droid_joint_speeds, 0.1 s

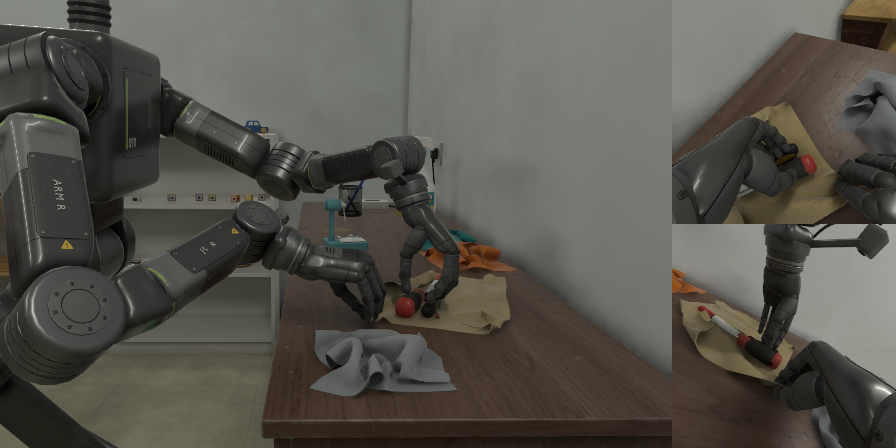R joints 22 38 -51 123 -16 -70 77, 464 -137 823, 44 13 -89, 89 -17 42, 0, tips 15 37 125, 20 52 126, 4 49 126, -13 47 122, -27 49 109. L joints 64 -3 -58 61 44 -77 34, 547 -106 844, -29 -8 -95, -90 36 24, 25, tips 15 -27 124, 21 -67 125, 4 -67 125, -12 -68 121, -28 -71 110. Torso joints 276. Base. Camera 372 -942 1108, 5 98 -18, 100 -4 1

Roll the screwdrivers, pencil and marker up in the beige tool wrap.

[0.00, 0.00, 0.00, 0.00, 0.00, 0.00, 0.00, 0.99, 0.000, 0.000, 0.000, 0.000, 0.000, 0.000, 0.000, 0.000, 0.000, 0.000, 0.000, 0.000, 0.000, 0.000, 0.000, 0.04, -0.05, 0.01, -0.13, 0.02, 0.03, -0.06, 0.72, 0.000, 0.000, 0.000, 0.000, 0.000, 0.000, 0.000, 0.000, 0.000, 0.000, 0.000, 0.000, 0.000, 0.000, 0.000, 0.000, 0.000, 0.000, 0.00]
